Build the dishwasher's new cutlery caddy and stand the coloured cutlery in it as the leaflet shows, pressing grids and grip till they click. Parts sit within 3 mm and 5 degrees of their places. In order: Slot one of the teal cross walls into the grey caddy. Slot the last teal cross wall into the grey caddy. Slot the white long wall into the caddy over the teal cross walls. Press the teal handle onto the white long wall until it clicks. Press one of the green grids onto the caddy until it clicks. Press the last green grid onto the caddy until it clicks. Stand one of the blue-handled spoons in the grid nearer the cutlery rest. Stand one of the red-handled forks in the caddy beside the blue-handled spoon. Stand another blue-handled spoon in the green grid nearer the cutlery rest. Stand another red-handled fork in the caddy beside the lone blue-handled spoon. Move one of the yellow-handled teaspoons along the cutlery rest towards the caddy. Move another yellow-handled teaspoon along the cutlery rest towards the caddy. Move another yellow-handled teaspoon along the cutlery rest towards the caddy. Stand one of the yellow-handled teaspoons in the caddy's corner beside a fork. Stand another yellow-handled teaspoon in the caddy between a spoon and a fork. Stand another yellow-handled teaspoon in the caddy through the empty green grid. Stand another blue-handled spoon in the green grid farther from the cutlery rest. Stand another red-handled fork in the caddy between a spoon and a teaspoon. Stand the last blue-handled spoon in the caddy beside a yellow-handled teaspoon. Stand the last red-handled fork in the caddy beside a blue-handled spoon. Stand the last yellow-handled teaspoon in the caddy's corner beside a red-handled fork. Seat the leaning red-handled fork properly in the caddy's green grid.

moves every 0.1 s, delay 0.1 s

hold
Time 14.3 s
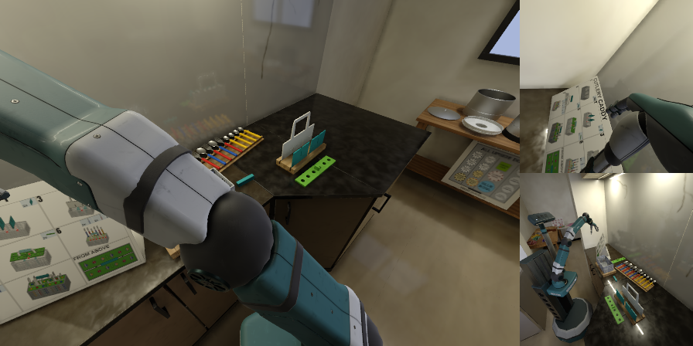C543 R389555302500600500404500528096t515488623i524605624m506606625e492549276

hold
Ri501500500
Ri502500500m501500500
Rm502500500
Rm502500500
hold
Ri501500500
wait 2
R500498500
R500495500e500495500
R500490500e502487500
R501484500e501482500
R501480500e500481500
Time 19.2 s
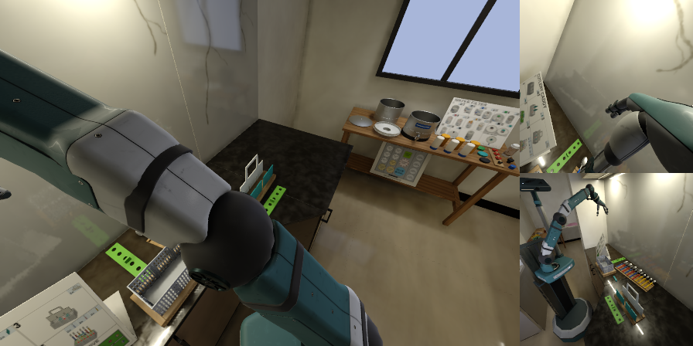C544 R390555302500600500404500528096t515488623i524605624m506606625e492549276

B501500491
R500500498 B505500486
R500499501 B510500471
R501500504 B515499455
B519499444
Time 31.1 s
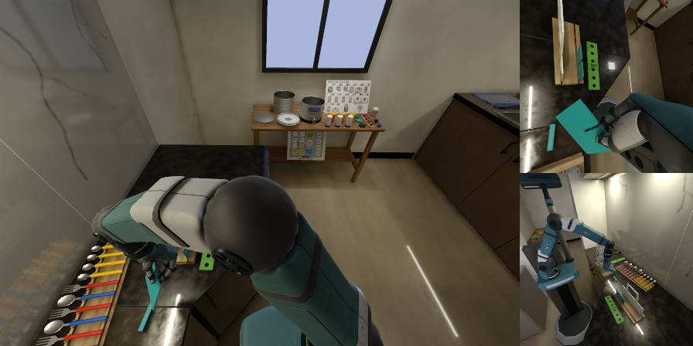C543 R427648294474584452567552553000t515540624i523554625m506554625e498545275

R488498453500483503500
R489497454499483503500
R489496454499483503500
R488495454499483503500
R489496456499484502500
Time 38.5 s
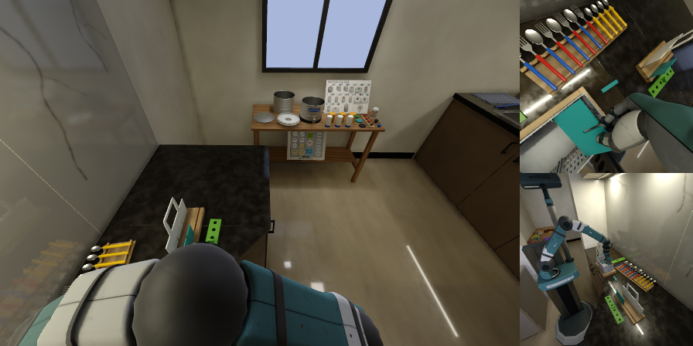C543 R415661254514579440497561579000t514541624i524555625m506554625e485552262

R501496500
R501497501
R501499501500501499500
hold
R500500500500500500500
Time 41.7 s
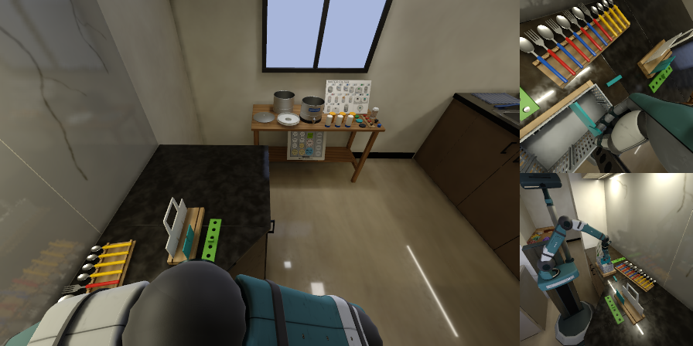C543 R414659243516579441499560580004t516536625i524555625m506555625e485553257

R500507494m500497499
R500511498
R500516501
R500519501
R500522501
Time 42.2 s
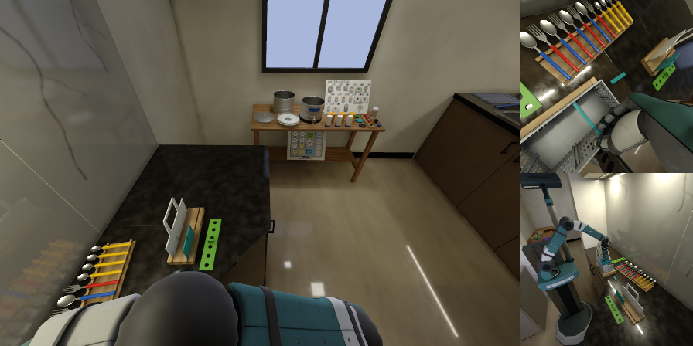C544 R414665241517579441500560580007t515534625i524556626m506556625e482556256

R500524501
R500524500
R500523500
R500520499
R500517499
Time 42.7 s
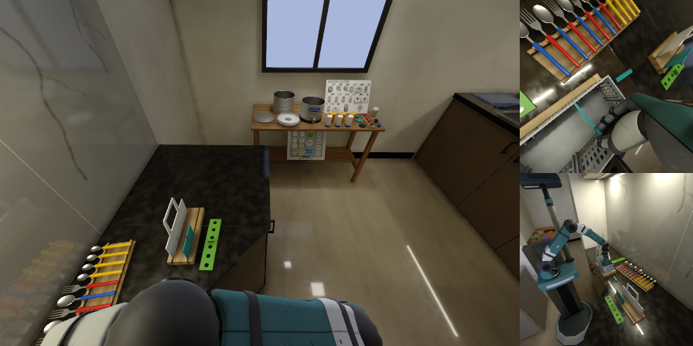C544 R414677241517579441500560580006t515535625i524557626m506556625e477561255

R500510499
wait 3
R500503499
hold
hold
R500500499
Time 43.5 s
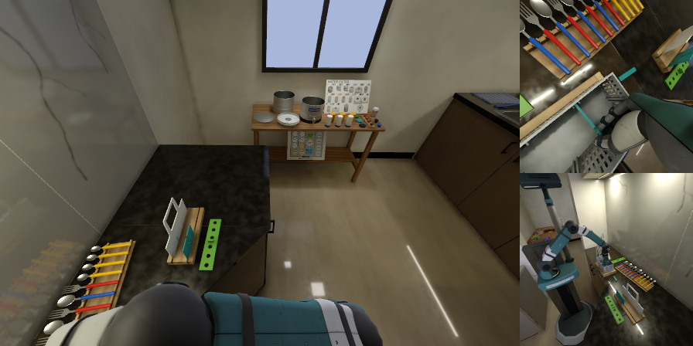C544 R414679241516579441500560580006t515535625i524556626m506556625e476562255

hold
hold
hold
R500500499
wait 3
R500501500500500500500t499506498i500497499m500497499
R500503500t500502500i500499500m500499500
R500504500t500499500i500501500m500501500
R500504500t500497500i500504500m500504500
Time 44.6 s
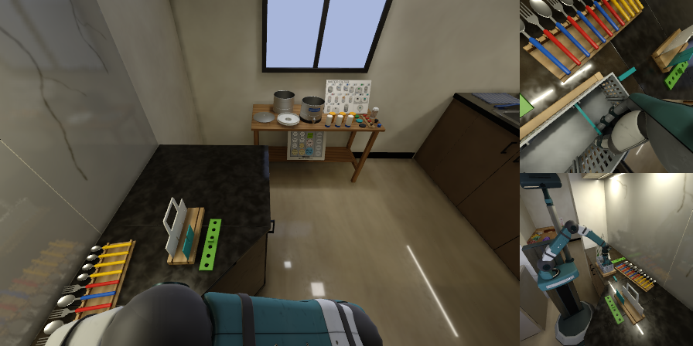C544 R414679241516579441500560580008t515534626i524557626m506557626e476562255

Rt500496499i500506500m500506500
Rm500504500
Rt500498500
hold
R500497500t500501500i500499500m500499500
R500486500
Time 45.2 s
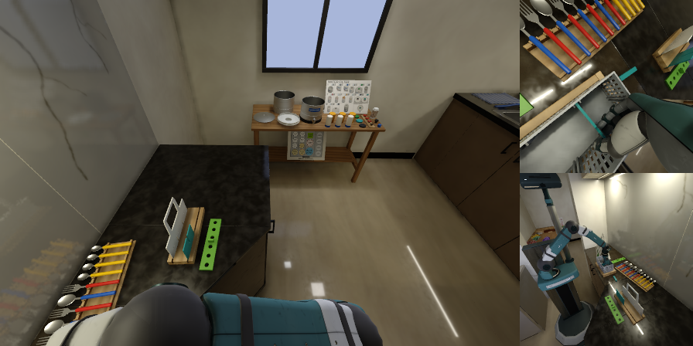C543 R414680241516579441500560580017t515530625i524563626m506562626e476562256

R501474502t500496499i500504499m500505499
R502465510500504500500m500505500
R503465519501508499500t500496500
R506477530501512498500
R507491538501515497500
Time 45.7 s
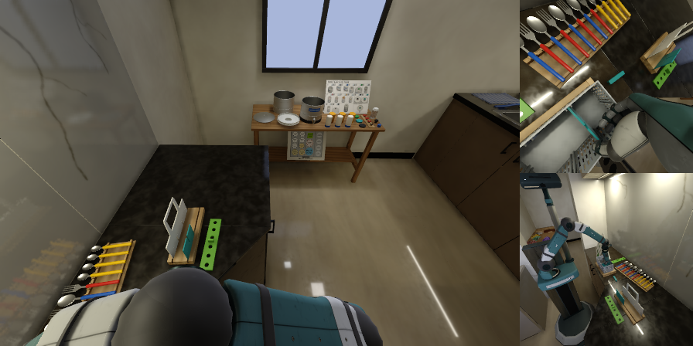C543 R415665247511579440507559580024t515527624i524566625m506566626e483554260

R507498541501517497500
R507501540501518497500
R508501538501517497500
R507501538501517497500
R506501537501517497500
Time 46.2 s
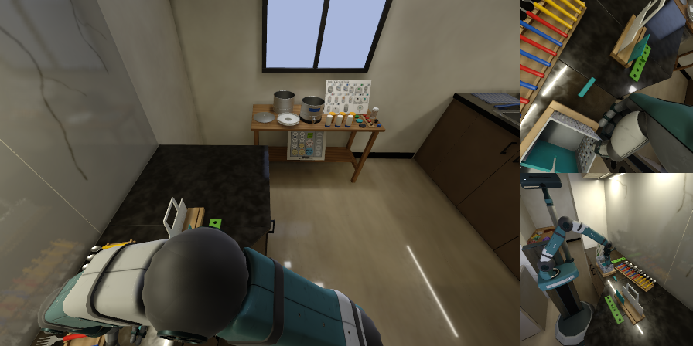C543 R419664270496581441536556575025t515527625i524567625m506566626e485553270

R506500536501517497500
R507500536502518497500
R507502536502518497500
R506503536501517497500
R506504536501517497500
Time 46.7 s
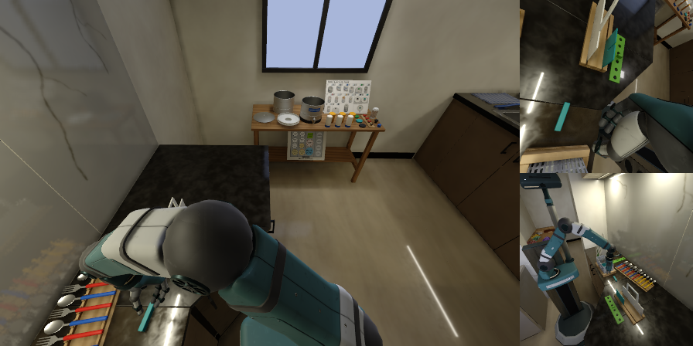C543 R422665291482583447562552559025t515527625i524567625m506566626e486554280

R506504536501517497500
R506504536501517497500
R506504537501517497500
R506504538501517497500
R506503539501517496500
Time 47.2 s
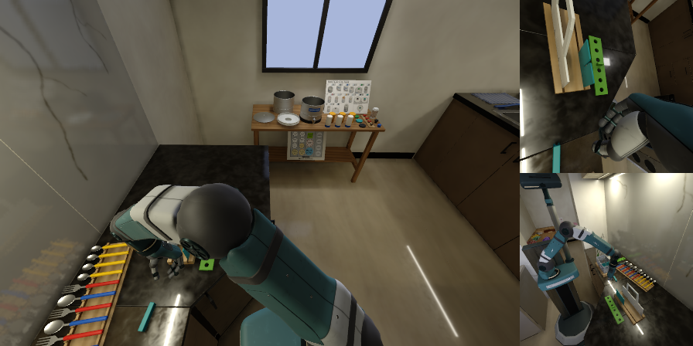C543 R426667313471585456581546537025t515527625i524567625m506566626e485559291

R506500540501518496500
R506499541502517497500
R506500539501516497500
R504503535501514497500
R503508528501511498500
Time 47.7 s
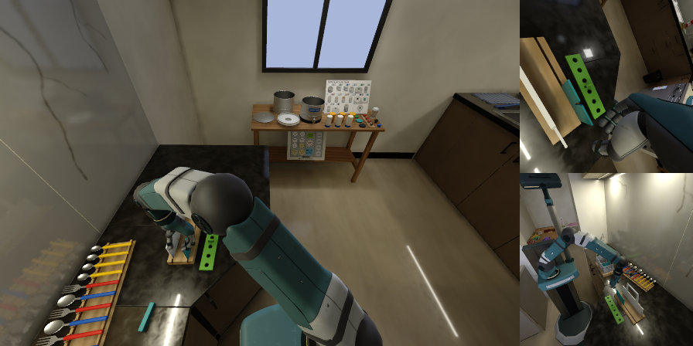C543 R429667336465588469591540510025t515527625i524567625m506566626e485567302

R502512516501507499500
R500512506500503499500
R500507501
hold
R500500500
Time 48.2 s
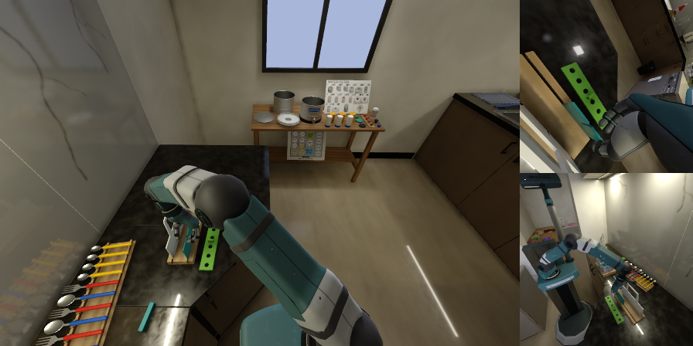C544 R430672343465589472593537502025t515527625i524567625m506566626e484571306

hold
hold
R500509500
R500518499
R500520500
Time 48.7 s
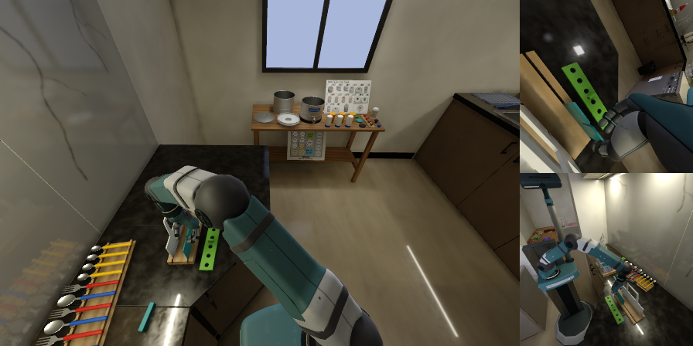C543 R430675343464589472593538502025t515527625i524567625m506566626e483573307

R500516500501500501500
R501508500
hold
hold
Rt501507500i500496501m500494500
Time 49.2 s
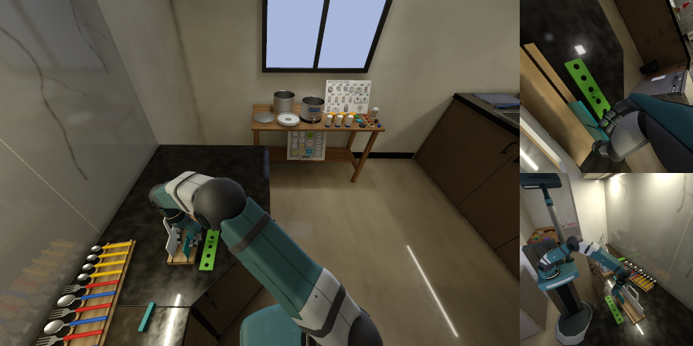C543 R430681343464589473592538502025t515527625i524567625m506566626e482574307

hold
Rt500507500i500495500m500494500
Rt500506500i500493500m500494500
Rt500505500i500493500m500494500
Rt500505500i500494500m500494500
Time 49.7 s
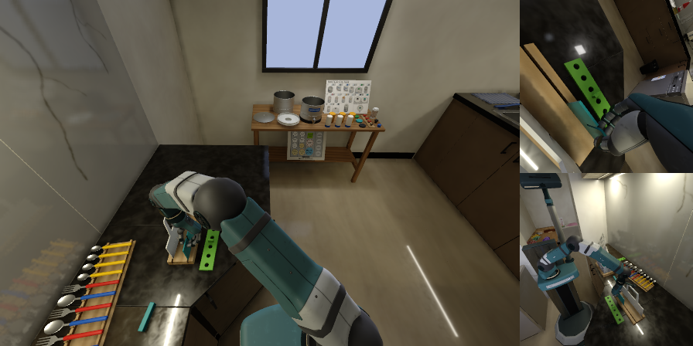C543 R430681343464589473592538502007t515536625i524559626m506557626e482574307

Rt500505499i500493499m500494499
Rt500502499i500497499m500498499
Rt500506498i499496499m500498498
Rt501508497i498496498m500497498
R500499500
R500491500
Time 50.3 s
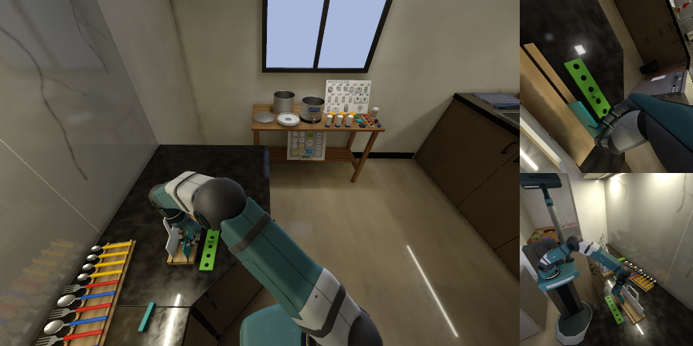C543 R430681343464589473592538502002t515538624i524556626m507554625e482574307

R500481500t500507498
R501475500
R501474500
R500483501
R500494501
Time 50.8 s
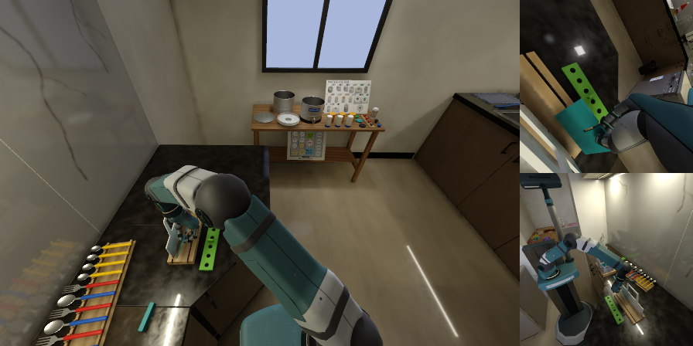C543 R430670343464589473592538502000t515539624i523555625m507554625e485569305

hold
hold
R502488495t501507498i500496499m499495498
R504477487500498500500t501513495i499493497m499493496
R507475472500494501500t502518493i498490497m499491495
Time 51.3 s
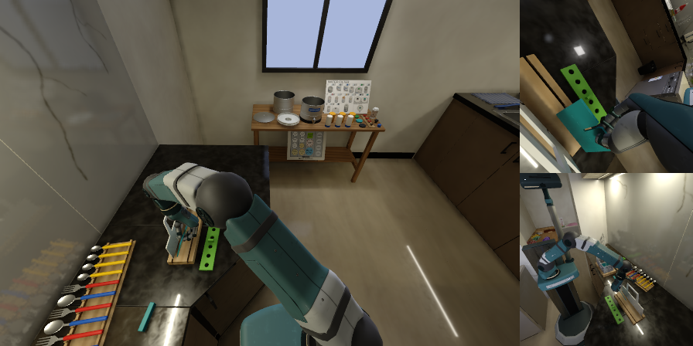C544 R430666341464589473592538503000t515539624i524555625m507554625e487565302

R509480459500491502500
R508487452500488502500i498491497
R507491449500487502500
R504491449500486503500
R501489450500484503500
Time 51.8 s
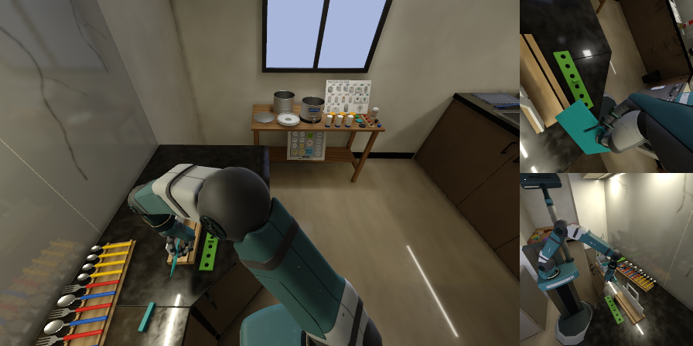C544 R434658317466588466588542521000t516540624i524554625m507553625e494550286

R498488451500484503500
R495488451500483503500
R493488452499482503500
R492488453499482503500
R491490452499482503500
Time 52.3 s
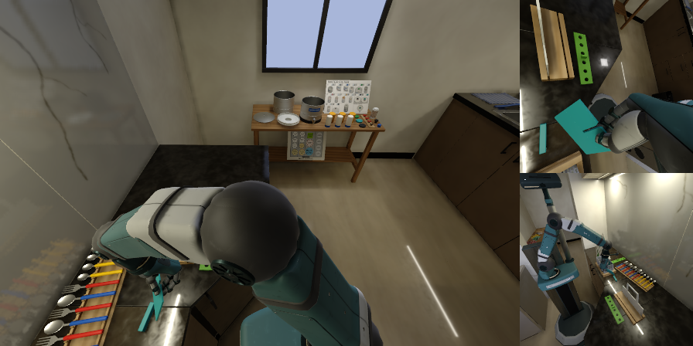C543 R431651288473586456574548547000t516540624i524554625m507553625e499544273

R490492451499482503500
R490493452499482503500
R489494452499482503500
R488495452499483503500
R487495452499483503500
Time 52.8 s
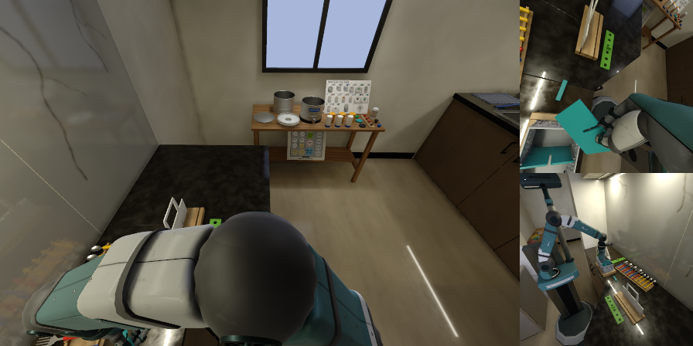C543 R425647256486584447549552570000t516540624i524554625m507553625e499543262

R486495452499483502500
R485497454499484502500
R486503462499487502500
R488508470499490502500
R493511483499494501500
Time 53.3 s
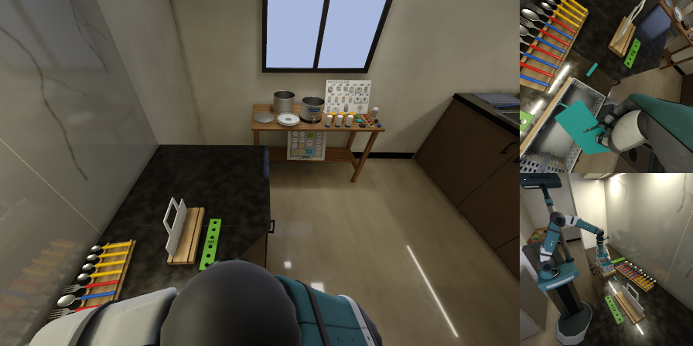C543 R419647234498583444528554579000t516540624i524554625m507553625e493547253

R497512493
R498507499
hold
hold
hold
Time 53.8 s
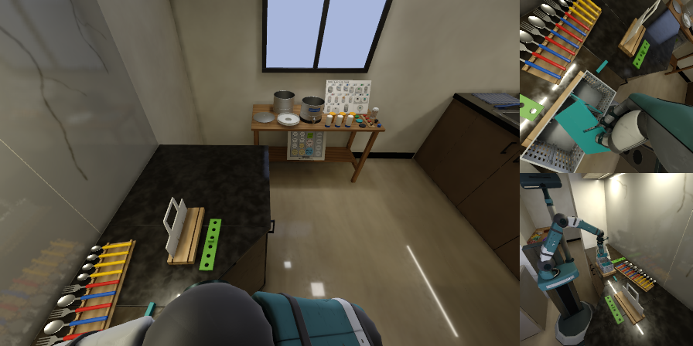C543 R417651230499583444525555580000t516540624i524554625m507553625e491549252

hold
hold
R501500500
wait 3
R502506501500501501500
R503512502500503502500
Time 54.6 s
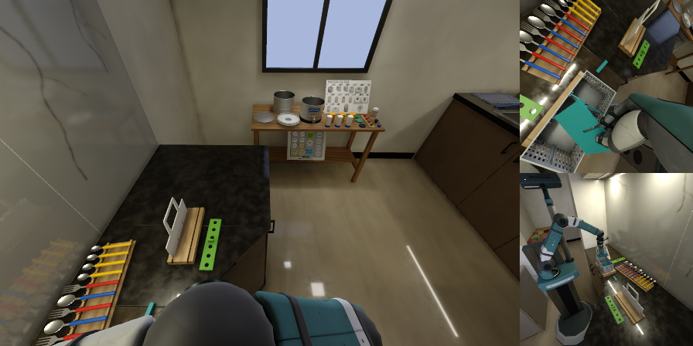C543 R418652230498583444525555580000t516540624i524554625m507553625e491549252

R503512501500502502500
R501509500
R500508500
R500506500
R500504500
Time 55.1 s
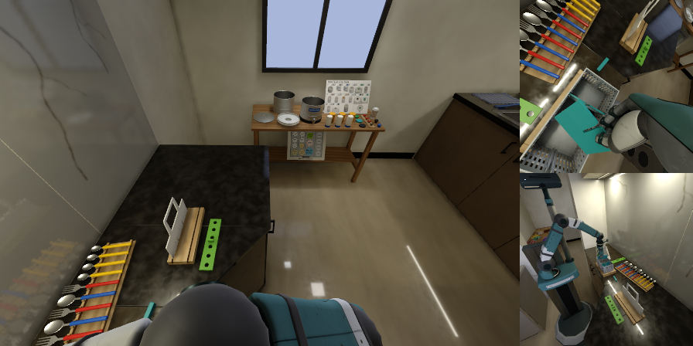C543 R418657231496582444526556579000t516540624i524554625m507553625e490550252

R500502500
R498502502499496500500
R496502504499490500500
R495501505498487500500
R494501506498486501500
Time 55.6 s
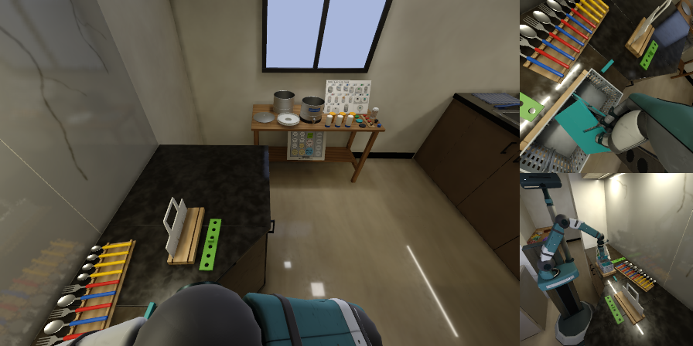C543 R417658232503581442516557581000t516540624i524554625m507553625e488551252

R494501505498487501500
R495500503499490500500
R496501502499491500500
R496501502499492501500
R498503502499495501500
